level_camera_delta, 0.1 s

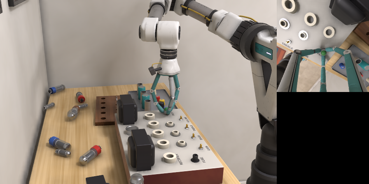R 104 487 1135, 0 100 0, -22 0 98, 19, tips 0 -13 198, 15 8 199, -14 10 199. Base. Camera 570, 0 34 94, 100 1 0

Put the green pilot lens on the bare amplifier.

R500502499499569500485t500507497i479494493m516490493 B500500500
